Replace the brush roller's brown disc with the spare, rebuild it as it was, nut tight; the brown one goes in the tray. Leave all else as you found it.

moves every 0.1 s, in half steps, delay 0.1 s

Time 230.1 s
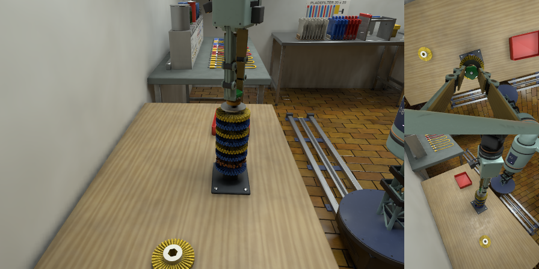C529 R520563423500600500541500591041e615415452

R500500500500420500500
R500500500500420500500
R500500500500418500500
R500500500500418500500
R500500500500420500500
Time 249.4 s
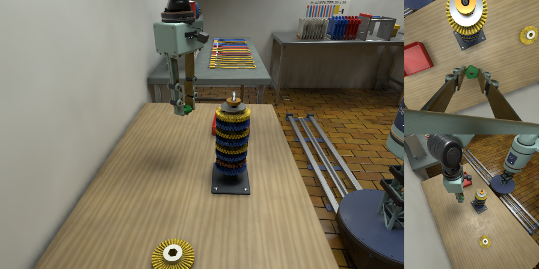C529 R483584439502600500438501421041e587449459

R501606498500536504500
R501606498501536503500
R501604498499536502500
R502602501499536502500
R500594500499534502500
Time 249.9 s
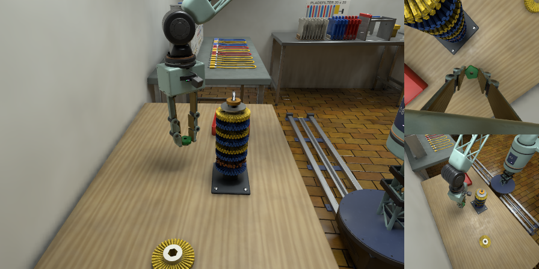C529 R483613439501600500415501448041e580464458

R500584500499530502500
R500562500501518503500
R500538500501508503500
R503522499499504502500
R501518498
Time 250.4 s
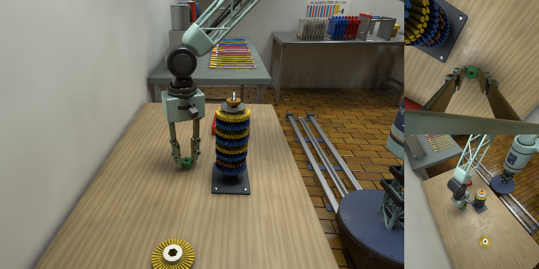C529 R483632440500600500405500468041e575476457

hold
R500504500
hold
hold
R500504500500500500527
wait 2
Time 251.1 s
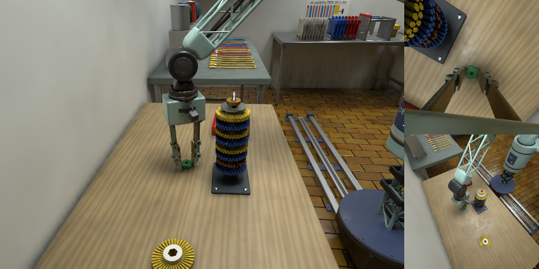C529 R483634439500600500405500469041e574477457

hold
hold
hold
R500492500500500500519
R502480501
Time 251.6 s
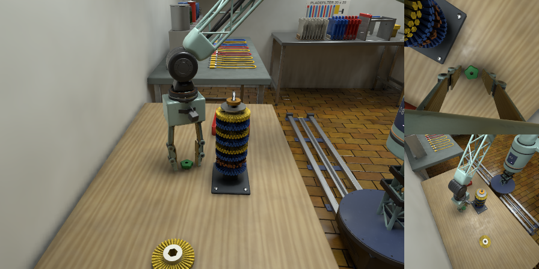C529 R483635439500600500405500469068e574477457

R508458501500500500540
R520436503500500500533
R536422507500500500528
R550422510501500498500
R558426511
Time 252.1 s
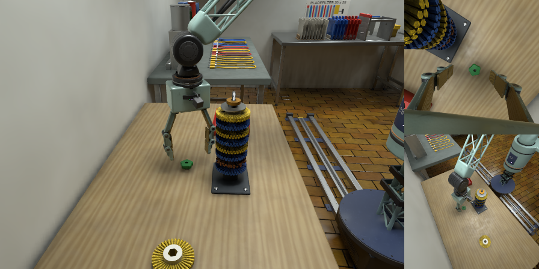C529 R487622440499600500405499469124e579464458

R564428511
R567430508
R568434502
R568442485
R566454460
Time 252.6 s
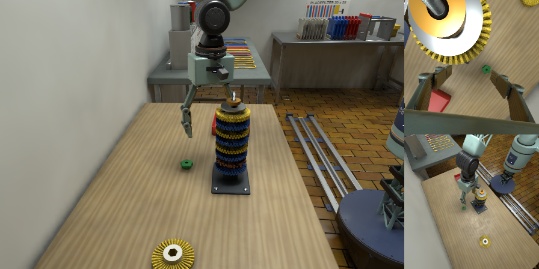C529 R504603442498600500405498469124e593439459

R559474439
R545494425
R529506432
R519510449
R510506474
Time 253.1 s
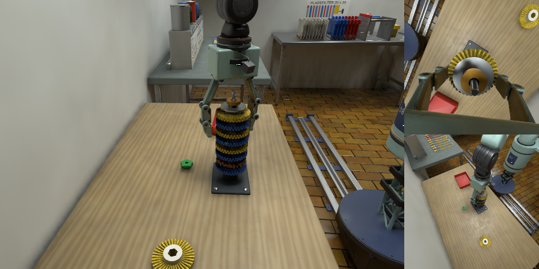C529 R518597427499600500405499469124e602431450

R503502491
hold
R500500500
R500500500500500500460
R500500500500500500460
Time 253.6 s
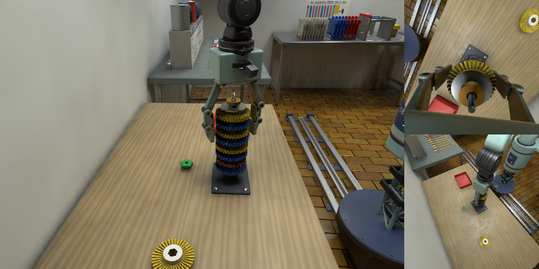C529 R520597423500600500405500469124e602431448

R500500500500500500460
hold
R500500500500500500460
hold
hold
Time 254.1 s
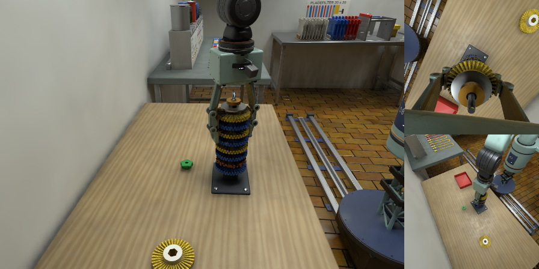C529 R520597423500600500405500469090e602431448

hold
hold
hold
R500484500
R500462500
R500430500
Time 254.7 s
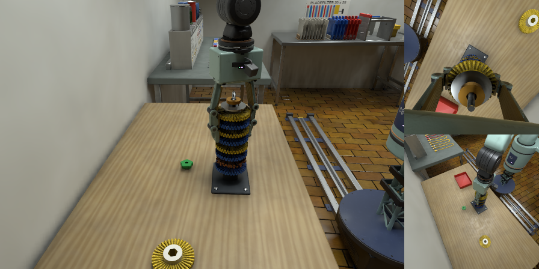C529 R519596423500600500405500469089e602431448

R500404500
R500390500
R500390500
R498396499
R500400500
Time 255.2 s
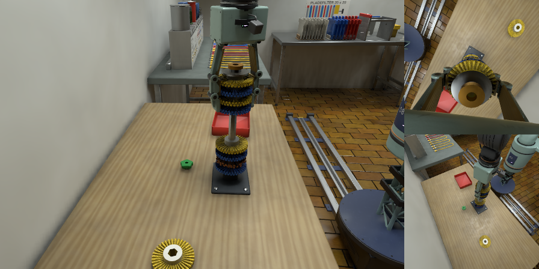C529 R519567423499600500405499469089e614416451

R500422500
R500450500
R498478499
hold
hold
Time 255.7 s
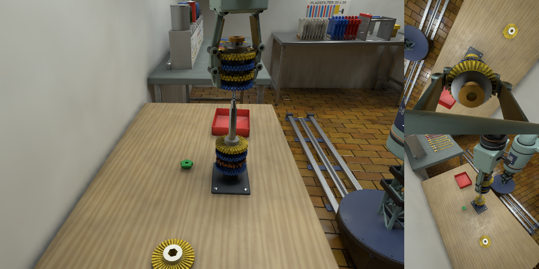C529 R520555423500600500405500469089e618412453

hold
R502496484
R505498463
R509510435
R512526417
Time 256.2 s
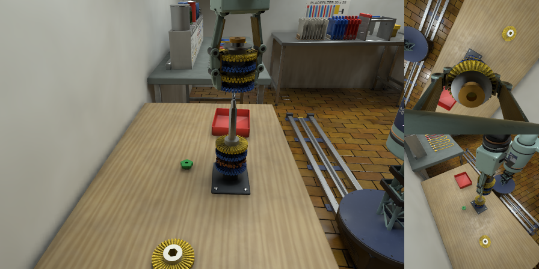C529 R520555418500600500405500469089e618413451

R510554421
R507576436
R504590448
R506592455
R505594457
